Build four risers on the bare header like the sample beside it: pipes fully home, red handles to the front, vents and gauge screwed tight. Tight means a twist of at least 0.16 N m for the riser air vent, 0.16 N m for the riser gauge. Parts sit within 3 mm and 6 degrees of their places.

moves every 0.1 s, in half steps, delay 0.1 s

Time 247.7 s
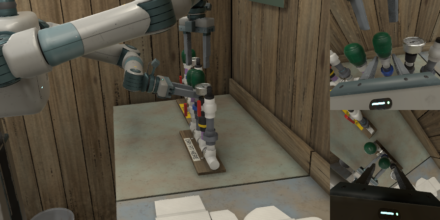C520 R525586591499600500576500435072e490527514 L529613593595529512513500401054e451589668

hold
hold
hold
hold
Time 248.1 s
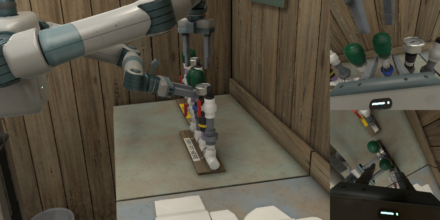C520 R525587592500600500582500443072e490527514 L529613593595529512513500401054e451589668

R497524498 L498498499500500500460
R497548498 L498498499500500500460
R498568496e508536503 L499498497500500500460
R499568497
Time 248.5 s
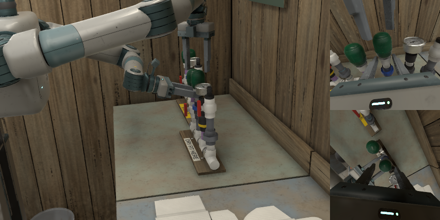C520 R525592592500600500582500443072e491529514 L529613593595529512513500401054e451589668

R499548497500502500500
hold
L497496498501500498490
L497496498501500498490
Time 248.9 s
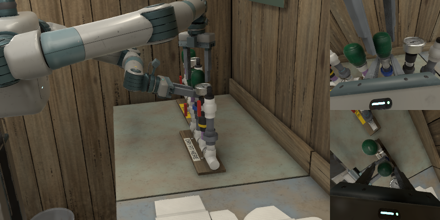C520 R525600592500600500582500443072e491533514 L529614593595530512513500401038e451589668

L497498498500500500490
L497498498500500500500
hold
hold
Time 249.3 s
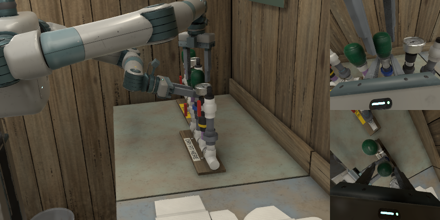C520 R525600592500600500582500443072e491534513 L529614593595529512513500401038e451590668

R497498498500500500460
R497498498500500500460
R497498498500500500460
R498498496500500500490
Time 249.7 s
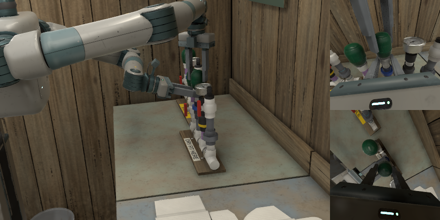C520 R525600592500600500582500443052e491534514 L529614593595529512513500401038e451590668

R498498496500524500490
R498498496500568500490
R498498496500610500500
R499498497500636500500
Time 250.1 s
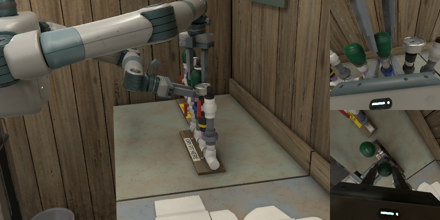C520 R525600592500600500568500427052e491533514 L529614593595529512513500401038e451590668

R499498497500644500500
R499498497500648500500
R498498496501648498500
R498498496501648498500e498488503
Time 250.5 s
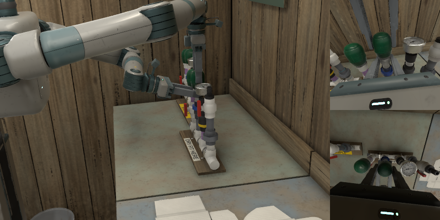C520 R525600592499600500494500400052e491532514 L529614593595529512513500401038e451589668

R498498496501648498500
R499498497500648500500
R499498497500648500500
R499498497501646498500
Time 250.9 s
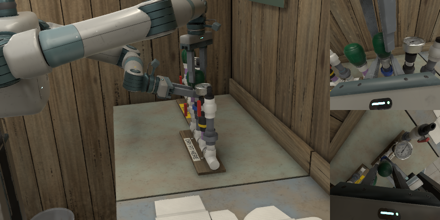C520 R525600592499600500421499438052e491530514 L529613593595529512513500401038e451590668

R499498497501646498500e495482504
R498498496499646497500
R498498496499648497500
R498498496499648497500
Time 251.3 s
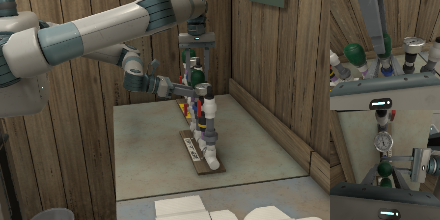C520 R525600592499600500401499517052e490527514 L529613593595529512513500401038e451590668

R499498497501648498500
R499498497500650500500
R499498497500652500500
R498498496498654499500e490478515
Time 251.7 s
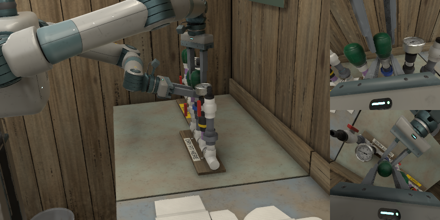C520 R525600592499600501448499585052e489524515 L529614593595529512513500401038e451590668

R498498496498654499500
R498498496498654499500
R498498496498654499500
R499498494497654501500
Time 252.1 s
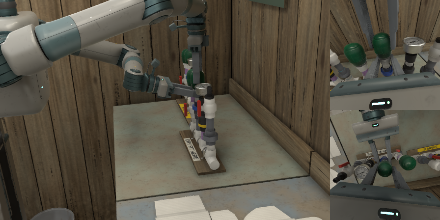C520 R525600592500600501532499595052e488520516 L529614593595529512513499401038e451589668

R499498494497656501500
R498498496499656502500e484476525
R498498496500654500500
R498498496500620500500
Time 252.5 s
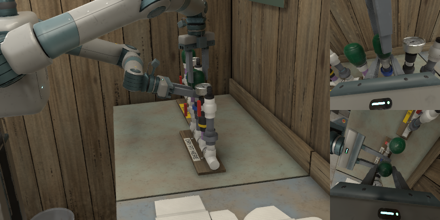C520 R525601592500600500594500535052e486515518 L529614593595529512513500401038e451589668

R498498496500572500500
hold
hold
hold
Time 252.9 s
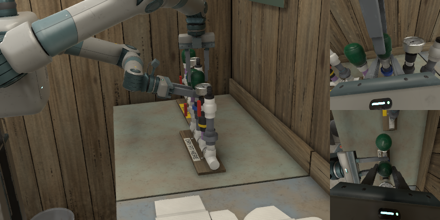C520 R525601592500600500600500494052e484512520 L529614593595529512513500401038e451590668

hold
R497498498498500499510
hold
hold
hold
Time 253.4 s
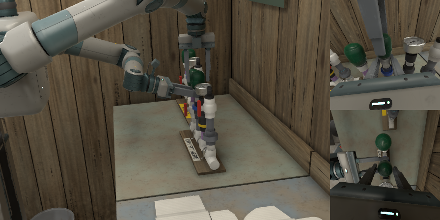C520 R525601592500600500600500494062e484512520 L529614593595529512513500401038e451590668

R498498496500486500500
R498498496500442500500
R497498498500398500500
R497498498500366500500
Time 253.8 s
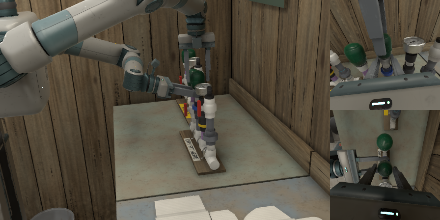C520 R525601592500600499600500503062e484512520 L529614593595529512513500401038e451590668

R497498498500354500500
R499498497500350500500
R499498497500348500500
R498498496500348500500
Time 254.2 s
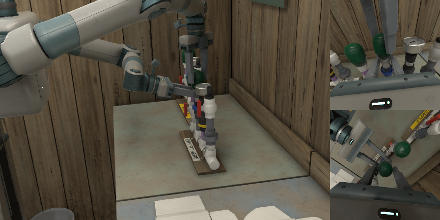C520 R525600592500600500568500573062e486517517 L529614593595529512513500401038e451590668

R498498496500348500500
R498498496500348500500
R498498496500348500500
R497498498500348500500
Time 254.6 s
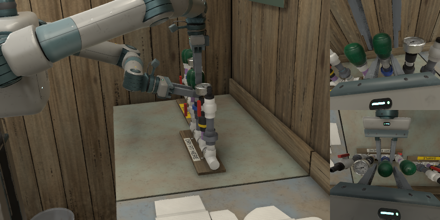C520 R525601592500600500488500599062e488522516 L529614593595529512513500401038e451590668

R497498498500348500500
R498498499500348500500
R497498498500348500500e503520502
R498498499500348500500
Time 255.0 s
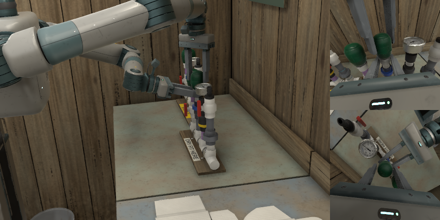C520 R525601592500600500417500555062e490526515 L529614593595529512513500401038e451590668

R498498496500348500500
R498498496500348500500
R498498496500348500500
R498498496500348500500
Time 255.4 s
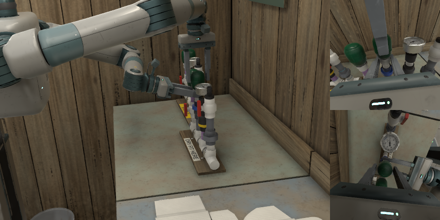C520 R525601592500600500404500472062e490528514 L529614593595529512513500401038e451590668

R498498496500348500500
R498498499500348500500
R497498498500348500500
R497498498500348500500
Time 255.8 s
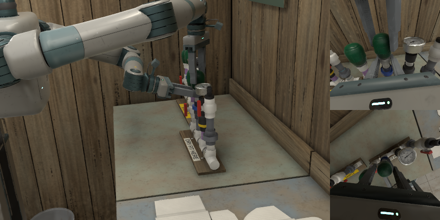C520 R525601592500600500459500409062e491531514 L529614593595529512513500401038e451590668

R498498496501348498500e502508504
R498498496500348500500
R499498497498362499500
R497498498498406499500
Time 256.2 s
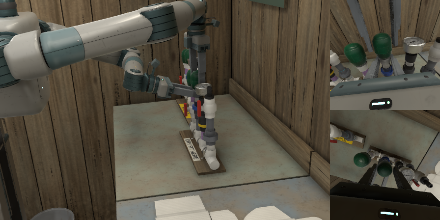C520 R525601592500600500543500410062e491533513 L529613593595529512513500401038e451590668

R497498498500450500500
hold
hold
hold
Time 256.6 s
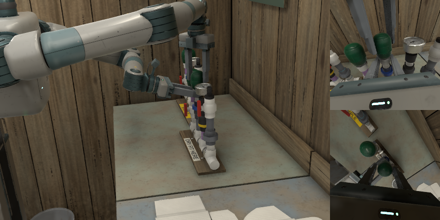C520 R525601592500600500576500435062e491534514 L529614593595529512513500401038e451590668

R499498497501500498460
R498498499501500498460
R499498497500500500490
R498498496500500500490
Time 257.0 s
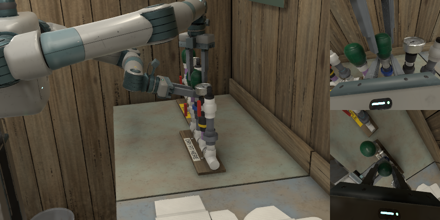C520 R525600592500600500576500435052e491534514 L529614593595529512513500401038e451590668

R498498496500502500490
R498498496501534498500
R498498496500578500500
R499498497500616500500
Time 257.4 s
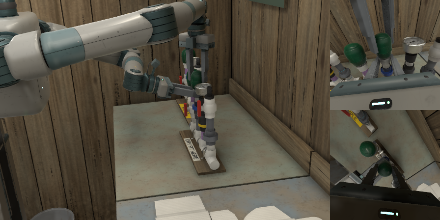C520 R525600592500600500574500432052e491534514 L529614593595529512513500401038e451590668

R498498499500636500500
R498498499501644498500
R499498497501648498500
R498498496501650498500
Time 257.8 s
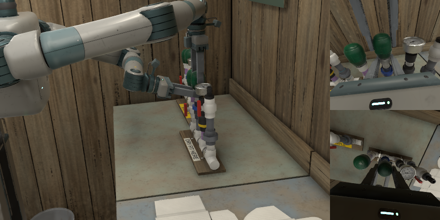C520 R525601592500600500512500401052e491532514 L529614593595529512513500401038e451590668

R498498496501652498500
R499498497501652498500e497486505
R499498497501652498500
R499498497501652498500
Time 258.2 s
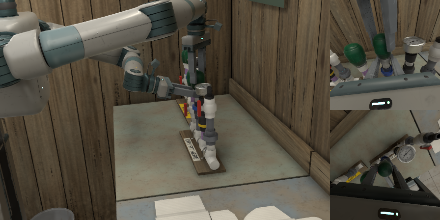C520 R525601592500600500433500426052e491531514 L529614593595529512513500401038e451590668

R499500497501654498500
R499498497501654498500
R500498496501654498500
R500498496498652499500e492482509
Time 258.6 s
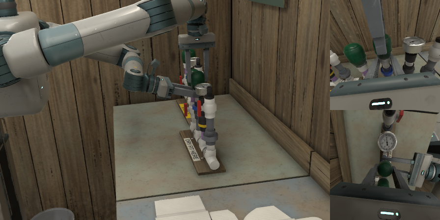C520 R525601592499600500400499504052e490528514 L529614593595529512512500401038e451590668

R498500496498652499500
R498498496498652499500
R498498496498652499500
R498498496498652499500
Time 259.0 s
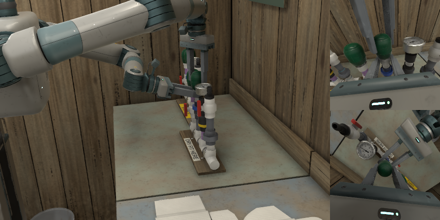C520 R525601592499600501438499579052e489525515 L529614593595529512512500401038e451590668

R498498496498652499500
R498498496498652499500e488476519
R498498496498652499500
R498498496497654501500
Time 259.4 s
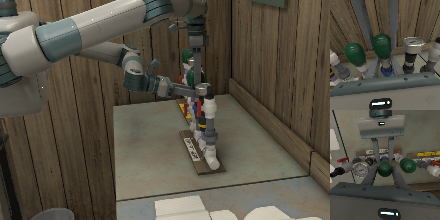C520 R525601592500600501520499598052e488521515 L529614593595529512513499401038e451590668

R498498496499654502500
R498498496499654502500
R498498496500652500500
R498498496500626500500
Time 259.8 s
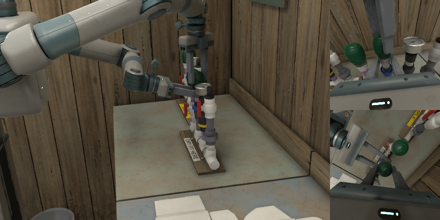C520 R525601592500600501588500548052e486516518 L529614593595529512513500401038e451590668

R498498496500580500500
hold
hold
hold
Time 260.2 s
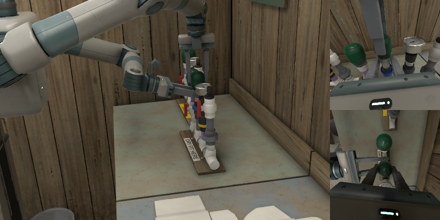C520 R525601592500600500600500494052e485513519 L529614593595529512513500401038e451590668

hold
R497498498500500500510
hold
hold
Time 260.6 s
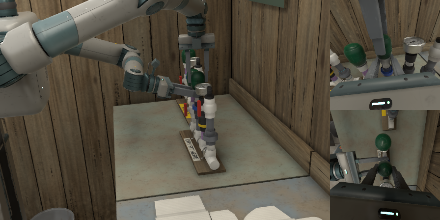C520 R525601592500600500600500493052e485513519 L529614593595529512513500401038e451590668

hold
R498498496500494500500
R498498496500458500500
R498498496500418500500
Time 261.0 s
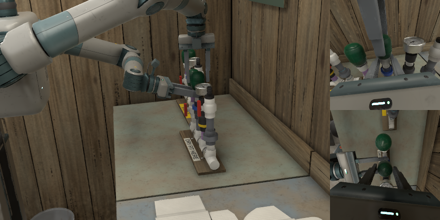C520 R525601592500600500600500495062e485513519 L529614593595529512513500401038e451590668

R498498496498386499500
R499498497498374499500
R498498499500370500500
R497498498500368500500
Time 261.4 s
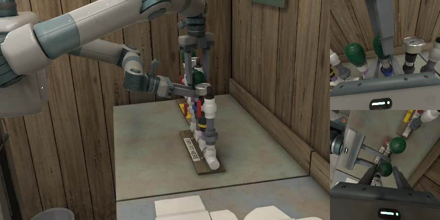C520 R525601592500600500584500554062e486516518 L529614593595529512513500401038e451590668

R497498498500368500500
R498498496501374498500
R498498496500408500500
hold
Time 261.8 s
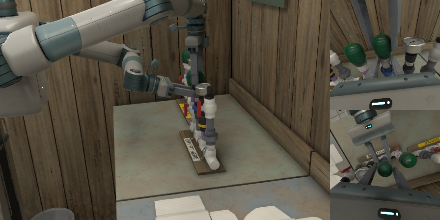C520 R525601592500600500527500596062e488521516 L529614593595529512513500401038e451590668

hold
hold
hold
hold
R498498499501500498460
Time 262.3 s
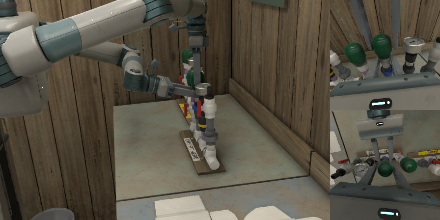C520 R525601592500600500513500599062e488522516 L529614593595529512513500401038e451590668

R498498499501500498460
R498498496500500500460
R498498496500500500490
R498498496500520500490e497498508
R498498496500556500490
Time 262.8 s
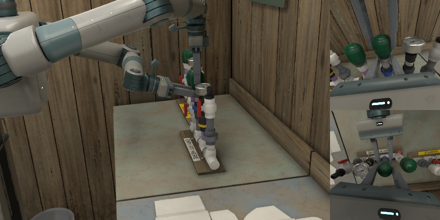C520 R525601592500600500513500599052e488522516 L529614593595529512513500401038e451590668

R498498496500588500500
R498498496500608500500
R499498497501600498500
R499498497501576498500
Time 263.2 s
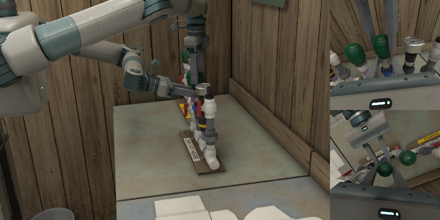C520 R525601592500600500550500586052e487519517 L529614593595529512513500401038e451590668

R498498496501552498500
R498498496500536500500
R498498496500532500500
R498498499500530500500
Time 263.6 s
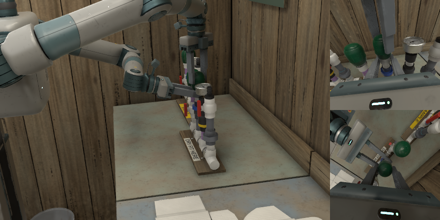C520 R525601592500600500578500562052e487518517 L529614593595529512512500401038e451590668

R498498499501530498500
R498498499501530498500
R498498496501528498500
R498498496501522498500
